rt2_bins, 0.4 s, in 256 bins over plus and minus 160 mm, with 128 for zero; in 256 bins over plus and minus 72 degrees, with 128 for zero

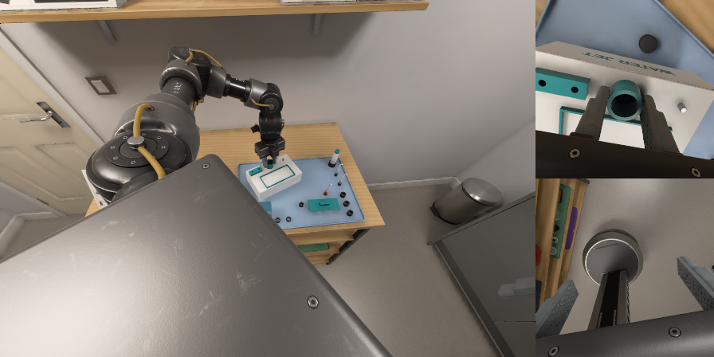R 409 -206 412, 0 0 -100, 0 -100 0, 110. L 438 474 129, 0 0 -100, 99 -15 0, 35. Base. Head 52 54. Camera 96 58 754, 37 46 -81, 78 -62 0

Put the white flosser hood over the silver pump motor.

0 128 128 128 128 128 128 0 112 144 133 128 128 157 199 128 128 128 128 128
